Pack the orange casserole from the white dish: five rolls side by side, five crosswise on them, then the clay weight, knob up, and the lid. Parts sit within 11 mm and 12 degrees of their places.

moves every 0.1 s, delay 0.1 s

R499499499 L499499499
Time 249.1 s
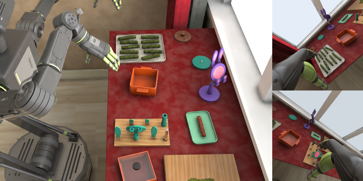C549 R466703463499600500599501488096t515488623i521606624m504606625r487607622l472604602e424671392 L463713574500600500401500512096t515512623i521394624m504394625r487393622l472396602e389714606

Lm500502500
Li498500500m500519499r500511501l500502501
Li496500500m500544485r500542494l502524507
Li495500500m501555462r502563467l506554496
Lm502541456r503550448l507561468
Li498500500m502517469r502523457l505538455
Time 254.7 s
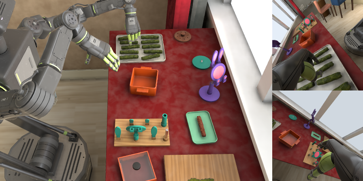C549 R466703463499600500599501488096t515488623i521606624m504606625r487607622l472604602e424671392 L491768573500600500485500599014t515474624i515433625m506456574r490460566l479461560e419738590

hold
hold
L500506499500501500500
L500513499500502500500
L499515499500502500500
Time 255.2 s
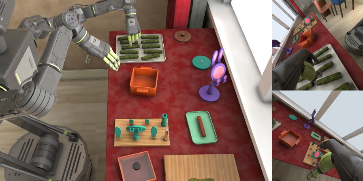C549 R466703463499600500599501488096t515488623i521606624m504606625r487607622l472604602e424671392 L491771573500600500486500599014t515474624i515433625m506456574r490460566l479461560e419739590

L499513499
L499507499
hold
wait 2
L499500499
L499502499
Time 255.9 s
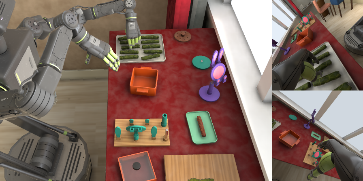C549 R466703463499600500599501488096t515488623i521606624m504606625r487607622l472604602e424671392 L491775573500600500487500599014t515474624i515433625m506456574r490460566l479461560e419740589

L499504499
L499503499
L499503499
L499503499
L499503499
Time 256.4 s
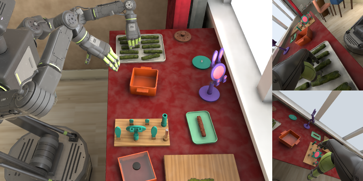C549 R466703463499600500599501488096t515488623i521606624m504606625r487607622l472604602e424671392 L491778573500600500487500599014t515474624i515433625m506456574r490460566l479461560e419741589

L499503500
L499498499
hold
hold
hold
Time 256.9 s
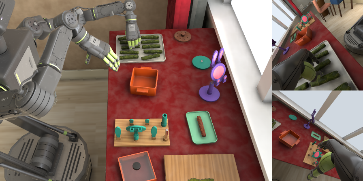C549 R466703463499600500599501488096t515488623i521606624m504606625r487607622l472604602e424671392 L491778573500600500487500599014t515474624i515433625m506456574r490460566l479461560e419741589

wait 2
L499499500
L499500500t500496500i500505500
hold
Li500506500
Lt500497501
hold
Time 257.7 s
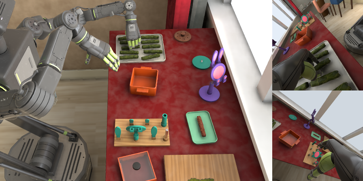C549 R466703463499600500599501488096t515488623i521606624m504606625r487607622l472604602e424671392 L491778573500600500487500599009t515470624i515437626m506456574r490460566l479461560e419741589

Lt500498499i501505498
Lt500494497i501509497m500500497r500500497l500500498
Lt500495498l501500497
Lt500493498m500500497r500500497
Lm500500497r500500497l501499497
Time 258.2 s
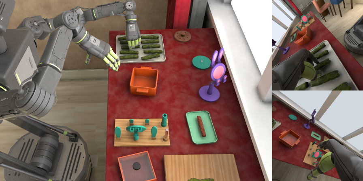C549 R466703463499600500599501488096t515488623i521606624m504606625r487607622l472604602e424671392 L491779573500600500487500599006t515470624i516440625m506456572r490460563l479461557e419741589

Li501506499m500500497r500500497
hold
Lt501494499m500500497r500499497l500500498
L499497499
L501486495499498500500
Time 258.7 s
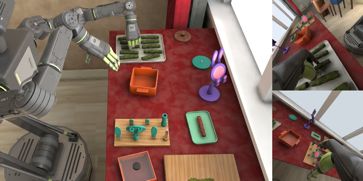C549 R466703463499600500599501488096t515488623i521606624m504606625r487607622l472604602e424671392 L491778573500600500486500599005t515469624i516441625m507456568r490459559l479460554e419741589

L504473487498493500500m500500497r500499499l500499499
L509471470496484499500
L514476453494475497500
L516479446492471496500
L517480446492470496500
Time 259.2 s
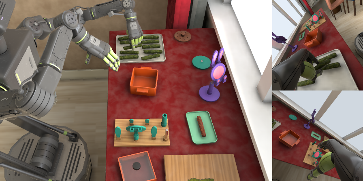C549 R466703463499600500599501488096t515488623i521606624m504606625r487607622l472604602e424671392 L496767557504600493459508591005t515469624i516441625m507456564r490458558l478459553e417743590

L517483445492470495500
L517487444493470494500
L517491444494470493500
L517494444495471492500
L517497443496471491500
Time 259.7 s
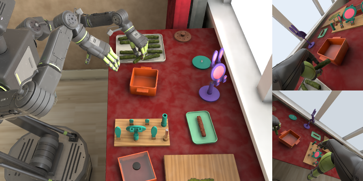C549 R466703463499600500599501488096t515488623i521606624m504606625r487607622l472604602e424671392 L506760527520597487419524553005t515469624i516441625m507456564r490458558l478459553e421750583

L516500445497471491500
L513501454498475493500
L510501466499482494500
L505500481500490496500
hold
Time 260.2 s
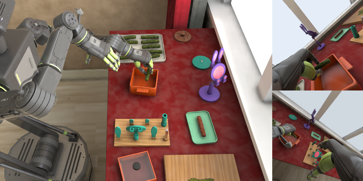C549 R466703463499600500599501488096t515488623i521606624m504606625r487607622l472604602e424671392 L514761503536593494408537514005t515469624i516441625m507456564r490458558l478459553e431760562

L499499499
L499500500500500500500
Lt502494498r500499499
hold
L499500499
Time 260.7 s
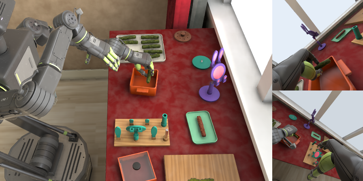C549 R466703463499600500599501488096t515488623i521606624m504606625r487607622l472604602e424671392 L514761503537593495408537513005t516468624i516441625m507456564r490458558l478459553e432760562

L501511499500500499500
L503522499
L503528498500500499500
L503527498
L502524499500500499500
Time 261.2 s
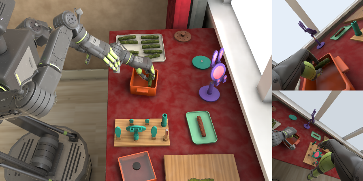C549 R466703463499600500599501488096t515488623i521606624m504606625r487607622l472604602e424671392 L516771502538592495408538513005t517468624i516441625m507456564r490458557l478459553e428765561

L501518499t500496499i500504499
L500509499t500499500i500501500
L499503500t500502500i500499500
Lt500505500i500498499
Lt500506500i500497499
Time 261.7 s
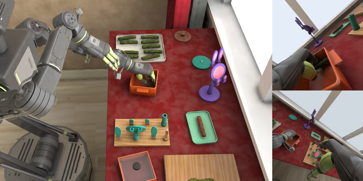C549 R466703463499600500599501488096t515488623i521606624m504606625r487607622l472604602e424671392 L517777502539592495409539512005t517467623i515438626m507456564r490458557l478459553e426767561

Lt500506501
hold
Lt500507502
Lt500509502
Lt500510503i499497501
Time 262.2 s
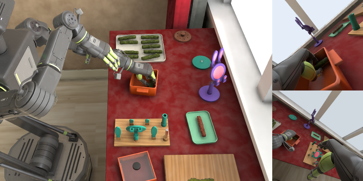C549 R466703463499600500599501488096t515488623i521606624m504606625r487607622l472604602e425671392 L517777502539592495409539512006t517468622i516438625m507456564r490458557l478459553e426767561

Lt500511503i499496501
Lt500516503i499489501m500500502r500501502l500501501
L499501500t499519502i499488500m500502504r500502503l500501504
L499499499t498522502i499487500m500501507r500503504
Lt498522502i499486501r500502504l500500503
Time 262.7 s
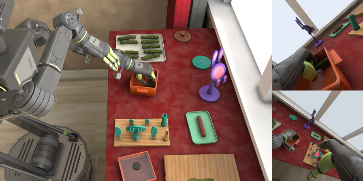C549 R466703463499600500599501488096t515488623i521606624m504606625r487607622l472604602e425671392 L516776502539592495409539512011t517473623i516436624m507458568r490460560l478460556e426767561

Lt498521502i499485502m500499504
L501502500t498520502i499484502m500500502r500500502l500500502
Lt498520501i499483501m499500502r500500502
L502504500t497519501m499500502
Li498482501r500499502l501501502
